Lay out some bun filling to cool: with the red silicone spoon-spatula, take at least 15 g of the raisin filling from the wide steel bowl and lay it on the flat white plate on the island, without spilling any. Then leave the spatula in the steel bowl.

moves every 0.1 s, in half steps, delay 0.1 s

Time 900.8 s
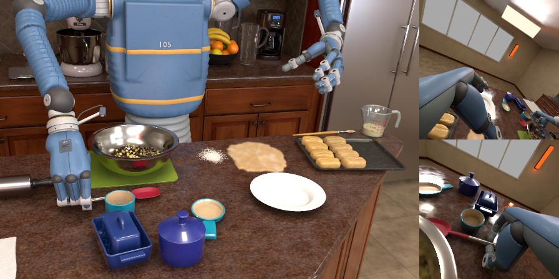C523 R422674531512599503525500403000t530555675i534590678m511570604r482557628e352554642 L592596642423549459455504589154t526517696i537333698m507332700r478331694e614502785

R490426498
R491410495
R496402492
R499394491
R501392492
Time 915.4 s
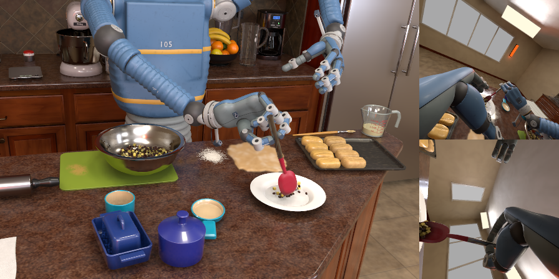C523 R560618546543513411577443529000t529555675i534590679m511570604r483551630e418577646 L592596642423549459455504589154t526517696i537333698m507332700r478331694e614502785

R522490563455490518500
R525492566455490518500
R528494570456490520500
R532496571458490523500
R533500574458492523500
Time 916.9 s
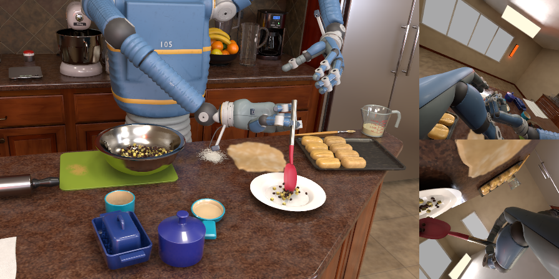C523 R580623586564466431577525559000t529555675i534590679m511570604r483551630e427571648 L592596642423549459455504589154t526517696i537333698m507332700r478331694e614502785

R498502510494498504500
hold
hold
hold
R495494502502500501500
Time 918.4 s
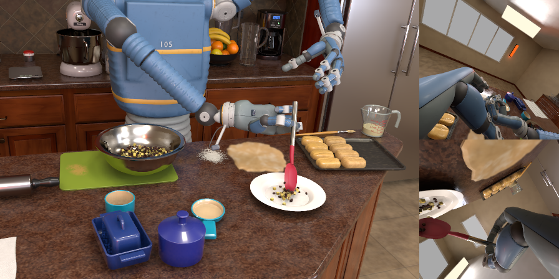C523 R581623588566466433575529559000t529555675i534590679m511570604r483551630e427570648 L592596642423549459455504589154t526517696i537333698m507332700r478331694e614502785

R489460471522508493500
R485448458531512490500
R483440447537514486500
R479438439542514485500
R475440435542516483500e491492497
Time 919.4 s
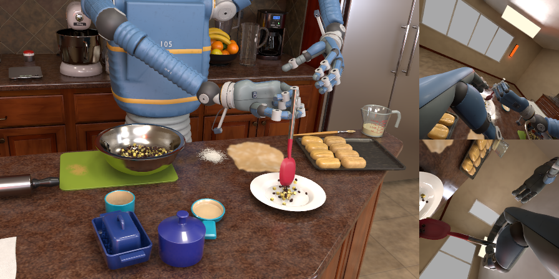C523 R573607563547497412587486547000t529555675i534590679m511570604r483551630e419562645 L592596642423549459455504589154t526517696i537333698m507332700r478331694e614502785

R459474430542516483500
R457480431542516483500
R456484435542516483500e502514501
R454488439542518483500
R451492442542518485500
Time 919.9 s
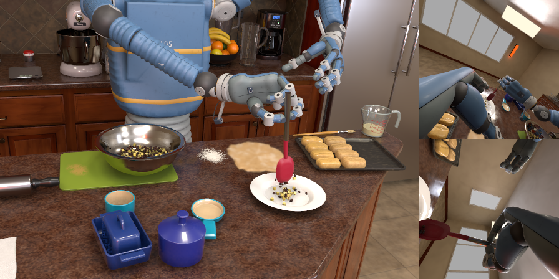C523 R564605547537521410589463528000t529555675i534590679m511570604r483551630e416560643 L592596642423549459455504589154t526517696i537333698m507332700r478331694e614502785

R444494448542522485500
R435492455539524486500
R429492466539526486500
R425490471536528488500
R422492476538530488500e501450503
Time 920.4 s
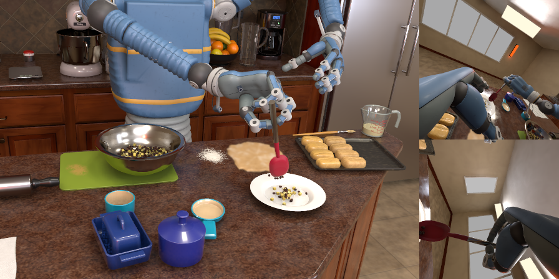C523 R552606537527544414586449501000t529555675i534590679m511570604r483551630e412552642 L592596642423549459455504589154t526517696i537333698m507332700r478331694e614502785

R418496481538532490500e501448504
R418500485538532490500
R416502491538532490500
R415504493539532491500
R415506499539532491500
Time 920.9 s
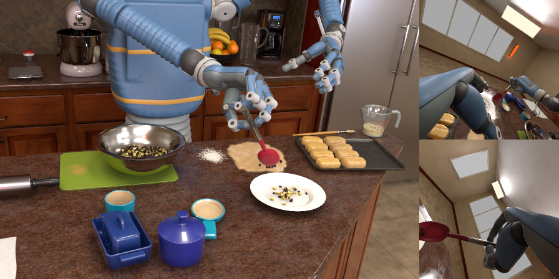C523 R535607533514565425578446468000t529555675i534590679m511570604r483551630e406539643 L592596642423549459455504589154t526517696i537333698m507332700r478331694e614502785

R416508503539532491500e500452511
R416510510539532491500
R416512514539530491500
R415514518539530493500
R416512527537530492500
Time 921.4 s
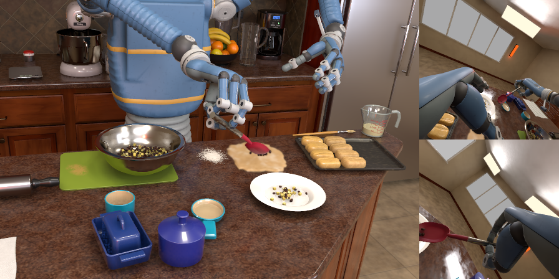C523 R518611535507582443563453439000t529555675i534590679m511570604r483551630e401528644 L592596642423549459455504589154t526517696i537333698m507332700r478331694e614502785

R416510533536530494500e483472507
R407506539533528497500
R401502545527526501500
R388494551519522505500
R380486556514520509500
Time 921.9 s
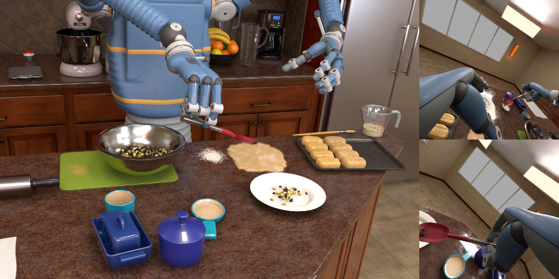C523 R500613543502593462547466418000t529555675i534590679m511570604r483551630e390518646 L592596642423549459455504589154t526517696i537333698m507332700r478331694e614502785

R373482558510518514500
R368480559509516516500e440456519
R369480557509516516500e441458521
R369480557511516517500e443462522
R371480557511516517500e446462525
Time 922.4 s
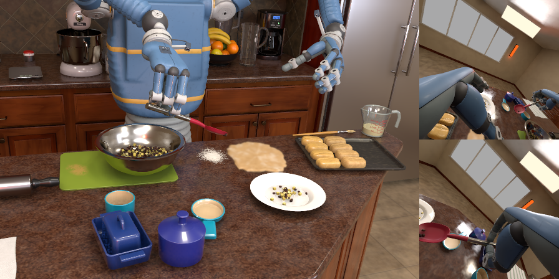C523 R477610553493594466539471412000t529555675i534590679m511570604r483551630e376509650 L592596642423549459455504589154t526517696i537333698m507332700r478331694e614502785

R371478557510516519500e447462528
R371478557508516518500e449464528
R373478558508516518500e450466531
R374480559508518518500e453470530
R376482561508518518500
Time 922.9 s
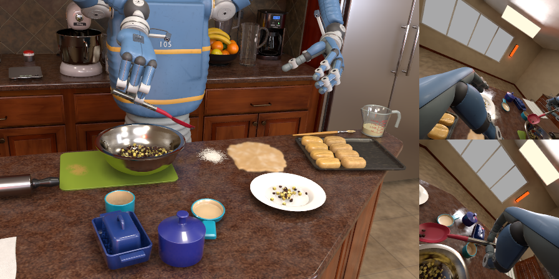C523 R450606565481594472531479408000t529555675i534590679m511570604r483551630e360500657 L592596642423549459455504589154t526517696i537333698m507332700r478331694e614502785

R377488564510520519500
R379494569510520519500
R382498572510520520500
R384500575510520520500
R391502571510520520500e480486520
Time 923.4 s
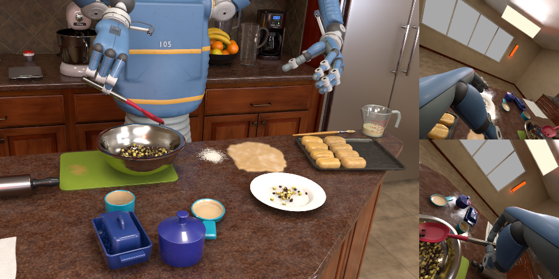C523 R423604580467592480520486403000t529555675i534590679m511570604r483551630e346493667 L592596642423549459455504589154t526517696i537333698m507332700r478331694e614502784

R400502564508520518500
R420502552507516515500
R440500538506512513500
R463498525
hold
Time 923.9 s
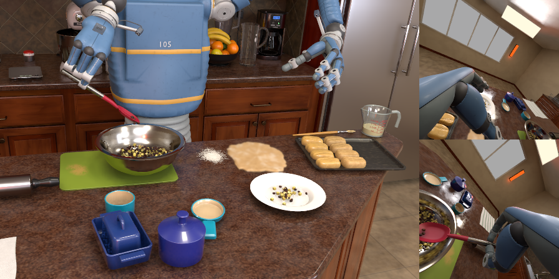C523 R405604592457589487510491401000t529555675i534590679m511570604r483551630e341490671 L592595642423549459455504589154t526517696i537333698m507332700r478331694e614502784

hold
hold
R495498502
R495498502502502501500
hold
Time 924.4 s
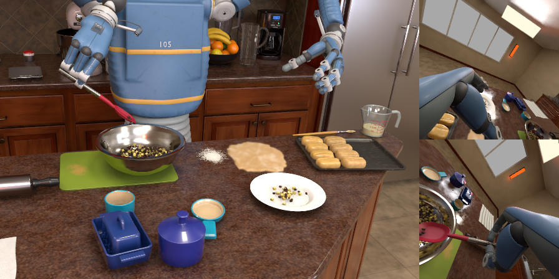C523 R404604593455589489509492401000t529555675i534590679m511570604r483551630e341490671 L592596642423549459455504589154t526517696i537333698m507332700r478331694e614502784

hold
hold
hold
hold
R497504501497500501500
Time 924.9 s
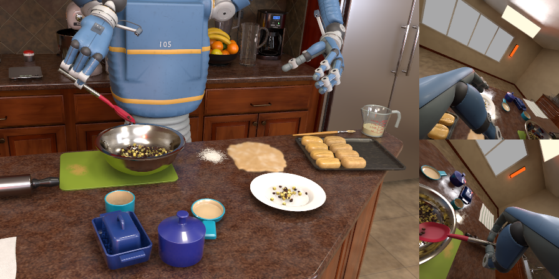C523 R404604593455589490508493401000t529555675i534590679m511570604r483551630e342490671 L592596642423549459455504589154t526517696i537333698m507332700r478331694e614502784

R497514501496500505500
R497532501494502511500
R499548502491504518500
R502560505490504522500
R506566506488504521500e608530443
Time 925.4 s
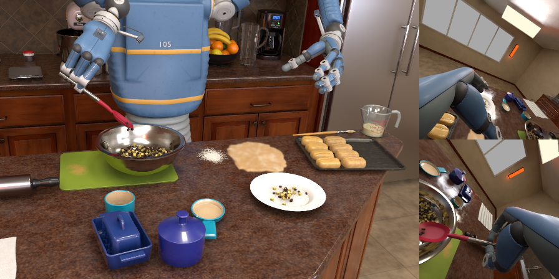C523 R403610593448585487508490401000t529555675i534590679m511570604r483551630e352491666 L592596642423549459455504589154t526517696i537333698m507332700r478331694e614502784

R508568507491504518500e599540444
R511570506493504512500e587546447
R514570507e570550453
R517568506498500499500e551550459
R519564507501500492500e527548467
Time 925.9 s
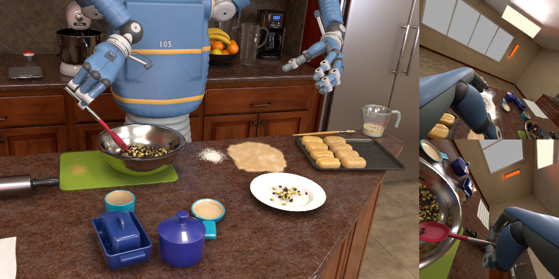C523 R406625593439578485506485401000t529555675i534590679m511570604r483551630e369499657 L592596642423549459455504589154t526517696i537333698m507332700r478331694e614502784

R517558506503498486500
R516552508505498481500
R516546508505498474500
R517540506506500472500
R519536507506500470500
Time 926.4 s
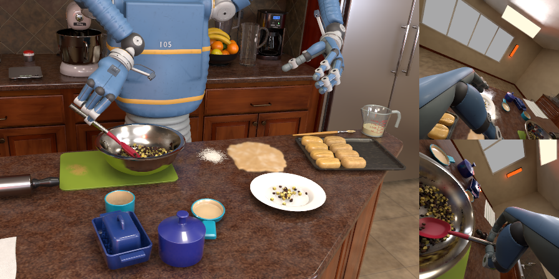C523 R410637594448584486505487401000t529555675i534590679m511570604r483551630e366505653 L592596642423549459455504589154t526517696i537333698m507332700r478331694e614502785

R521532508506500472500
R524526509506500472500
R524522509505500474500
R524516509504500476500
R521512508504500478500
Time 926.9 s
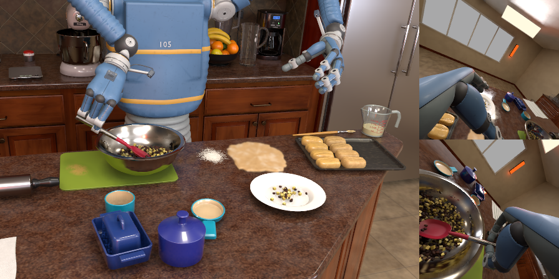C523 R416644596465593490502490401000t529555675i534590679m511570604r483551630e357510652 L592596642423549459455504589154t526517696i537333698m507332700r478331694e614502784

R519508507503500480500e470524495
R517506506505498481500e469524497
R515502505504498482500e471522498
R513500505504500482500
R509498505502500482500
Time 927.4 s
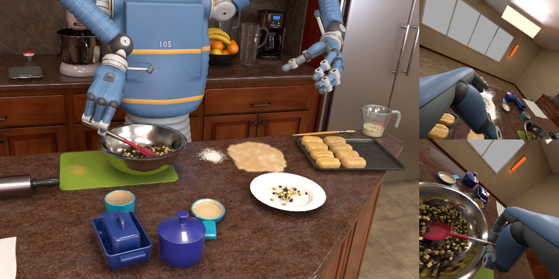C523 R421646597477597493501493400000t530555676i534590679m511570604r483551630e350513653 L592596642423549459455504589154t526517696i537333698m507332700r478331694e614502784

R505498504502500482500r500501505
R501498503502500482500r500502506
R496496501505500481500r500503507
R489498500505500481500r500503507
R482498498506500479500
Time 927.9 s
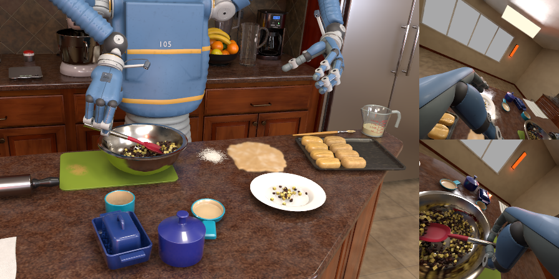C523 R423647597489599495500495400000t529556676i534590679m511570604r483552636e341515655 L592596642423549459455504589154t526517696i537333698m507332700r478331694e614502784

R474498497504500476500r499500504
R466496494505500474500
R458496493505500474500
R453494494505500474500
R450490492506500472500e408542548
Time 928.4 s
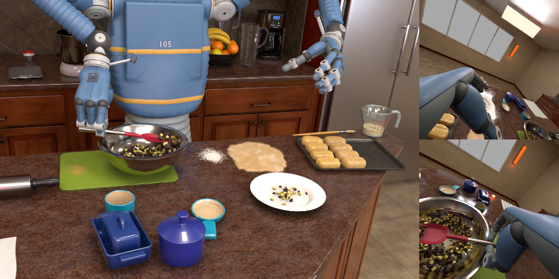C523 R419647596505600499500499400000t529556675i534590679m511570604r482552640e323521662 L592595642423549459455504589154t526517696i537333698m507332700r478331694e614502784

R450484492503502474500r501497499e409542552
R450480490505502474500r502496498e415542552
R454474492504502476500r502496498
R460474492504502478500r502497498
R470476495502502482500r500501500
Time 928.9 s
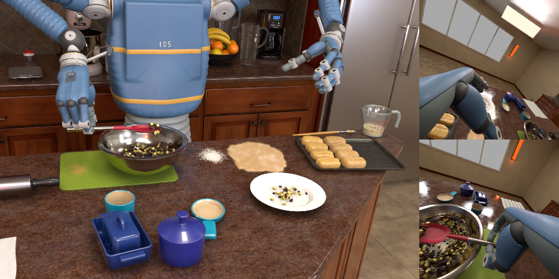C523 R410643595523597503500503400000t529555676i534590679m511570604r484548639e304529674 L592595642423549459455504589154t526517696i537333698m507332700r478331694e614502784

R479482499502500488500r499502501
R487488500
R494492500
hold
hold
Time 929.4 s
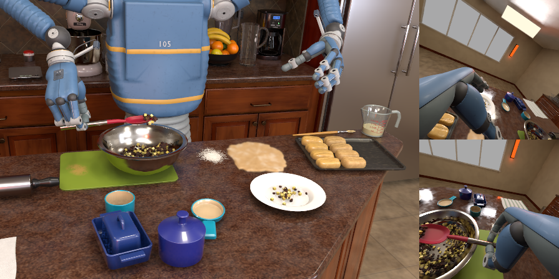C523 R407641594530595504500504400000t529556675i534590679m511570604r483549639e299531678 L592595642423549459455504589154t526517696i537333698m507332700r478331694e614502784

hold
hold
hold
hold
hold
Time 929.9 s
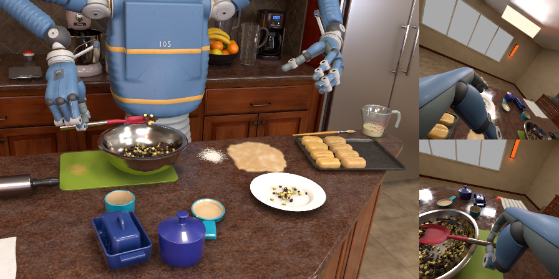C523 R407641594529595504500504400000t529556675i534590679m511570604r483549639e300531678 L592595642423549459455504589154t526517696i537333698m507332700r478331694e614502784

hold
hold
hold
hold
hold
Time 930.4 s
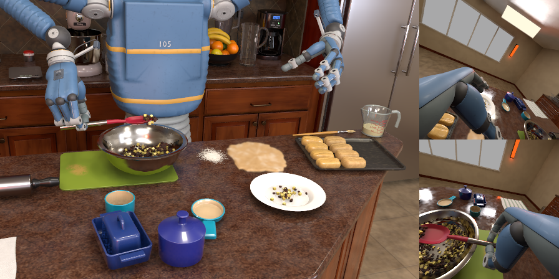C523 R407641594529595504500504400000t529556675i534590679m511570604r483549639e300531678 L592595642423549459455504589154t526517696i537333698m507332700r478331694e614502784

hold
hold
hold
hold
R510496497
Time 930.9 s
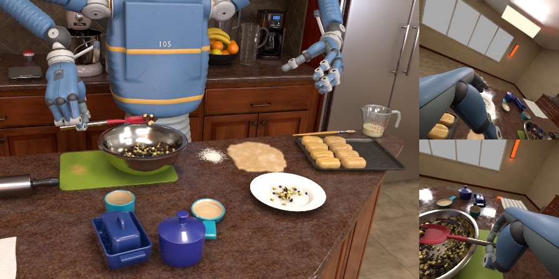C523 R407641594529595504500504400000t529556675i534590679m511570604r483549639e300531678 L592595642423549459455504589154t526517696i537333698m507332700r478331694e614502784

R525496490
R551496478500498500500
R574496465
R600496453498496499500
R616496444497496501500e628472410
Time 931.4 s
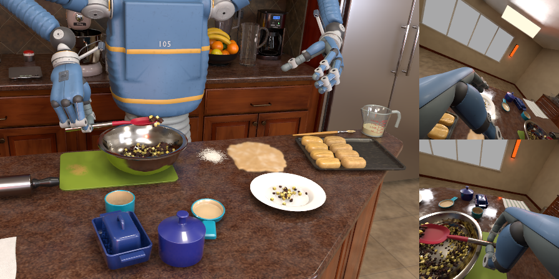C523 R416641589529596505501505400000t529556675i534590679m511570604r483549639e311526669 L592595642423549459455504589154t526517696i537333698m507332700r478331694e614502784

R627494442497496501500e636478413
R631494439496496501500e640486419
R631494439496496501500e642496426
R631494439496496501500e642506432
R631494439496496499500e641510440
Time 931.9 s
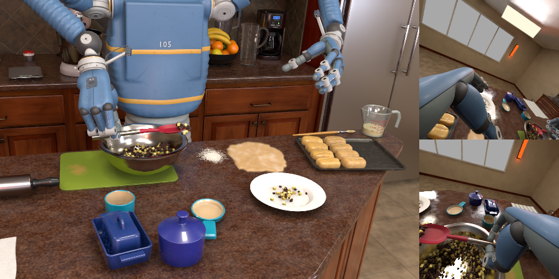C523 R442641576527596506504505400000t529556675i534590679m511570604r483549639e339521653 L592596642423549459455504589154t526517696i537333698m507332700r478331694e614502785

R629494438494496498500e638516448
R627494438494496498500e638524454
R627494438494496500500e638532461
R627492438494496500500
R629492438
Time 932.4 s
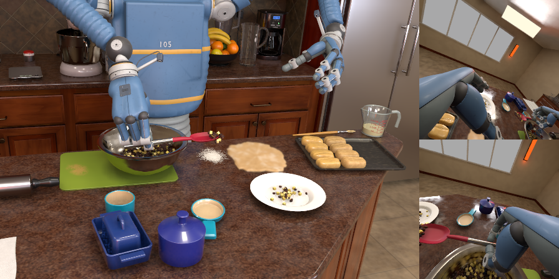C523 R469641563525596507508505400000t529556675i534590679m511570604r483549639e367524644 L592596642423549459455504589154t526517696i537333698m507332700r478331694e614502785

R629492436494496498500
R627494438
R615494442494498498500
R601494450492498497500
R576494462
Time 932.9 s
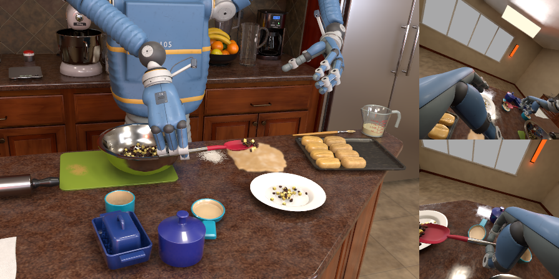C523 R494641551524597509512506401000t529556675i534590679m511570604r483549639e389534641 L592596642423549459455504589154t526517696i537333698m507332700r478331694e614502785

R550494473492500497500
R524494485
hold
hold
hold
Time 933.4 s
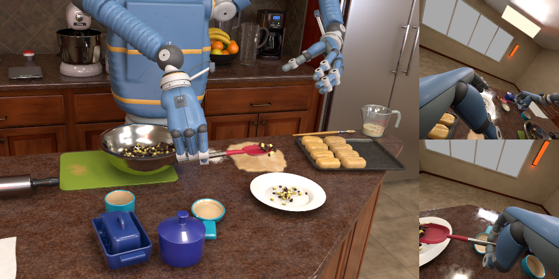C523 R506641546524597507513504401000t529556675i534590679m511570604r483549639e401540641 L592596642423549459455504589154t526517696i537333698m507332700r478331694e614502785

R496496501
hold
hold
hold
R504502501496498499500
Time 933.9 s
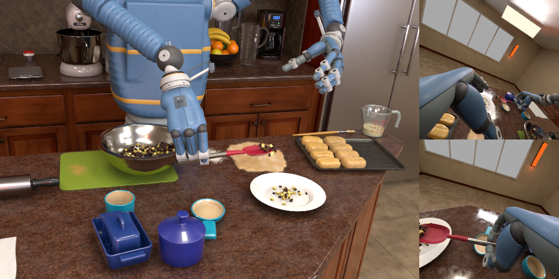C523 R506641545525597505512502401000t529556675i534590679m511570604r483549639e401540641 L592596642423549459455504589154t526517696i537333698m507332700r478331694e614502785

R515508499494494498500
R535520491488492498500
R556528486482488498500
R578536479475486497500
R591540478472482496500
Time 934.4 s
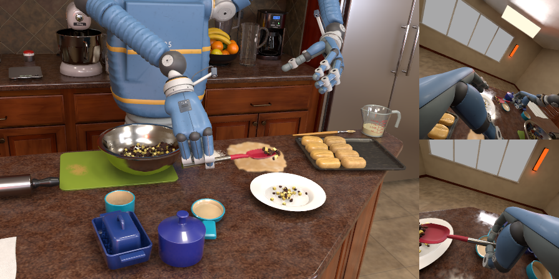C523 R512645543525597500518496402000t529556675i534590679m511570604r483549639e408546642 L592596642423549459455504589154t526517696i537333698m507332700r478331694e614502785

R592536476467482497500
R585528476463480495500
R571512475459480496500
R558500476456480497500
R543488482460482498500
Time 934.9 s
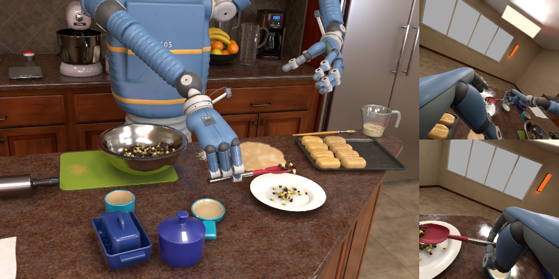C523 R530652535527595483532474409000t529556675i534590679m511570604r483550639e423558646 L592596642423549459455504589154t526517696i537333698m507332700r478331694e614502785

R532484488464484500500
R524482492467486498500e533544514
R522482493468486499500e526552511
R520482497468486499500
R520486499470486500500
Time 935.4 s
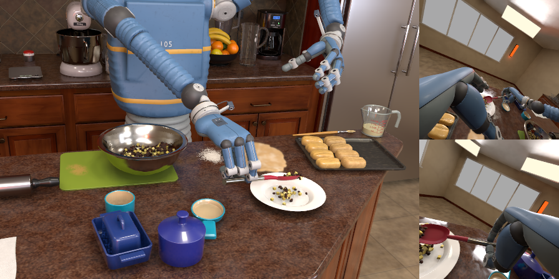C523 R538649530529588463542453422000t529556675i534590679m511570604r483550639e426563647 L592595642423549459455504589154t526517696i537333698m507332700r478331694e614502785

R518482498468484499500
R518478496468484499500
R517472495466484500500
R517468500463484502500
R518460504461484503500
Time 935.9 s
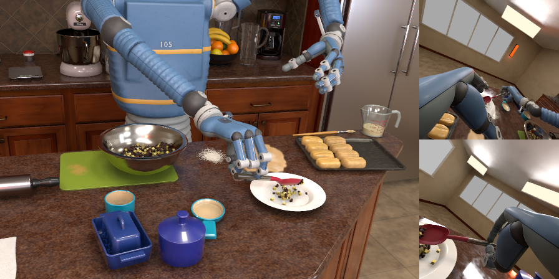C523 R544645528532578447551438440000t529556675i534590679m511570604r483550639e423573647 L592596642423549459455504589154t526517696i537333698m507332700r478331694e614502785

R518454509458484504500
R519448513456482505500
R518446519453482506500
R519450524453482506500
R519454530455484507500
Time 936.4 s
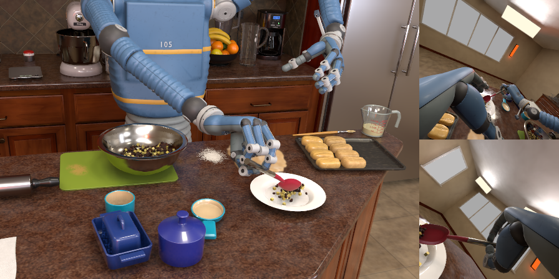C523 R548636528535561429561427468000t529556675i534590679m511570604r483550639e421578647 L592596642423549459455504589154t526517696i537333698m507332700r478331694e614502785

R519454535455484507500e521528514
R520454539456484510500e519520511
R520456544455486511500
R521456548455486513500
R524458551455488513500
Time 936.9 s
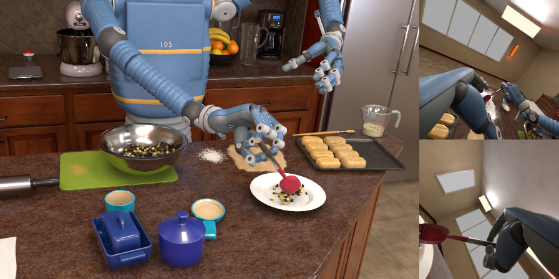C523 R554626533540538417568427499000t529556675i534590679m511570604r483550639e420579647 L592596642423549459455504589154t526517696i537333698m507332700r478331694e614502785

R524460556456488516500
R526464558456488516500
R524468562456488516500
R522476561456488516500
R522480563456490516500
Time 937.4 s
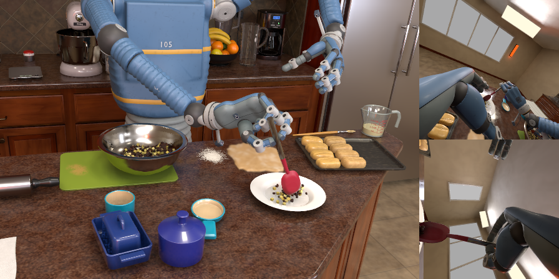C523 R560618544544515411575440527000t529556675i534590679m511570604r483550639e421576646 L592596642423549459455504589154t526517696i537333698m507332700r478331694e614502785

R522486563456490516500
R523488566455490518500e528512512
R526492569457490518500
R528496570456490520500
R531500573458492523500
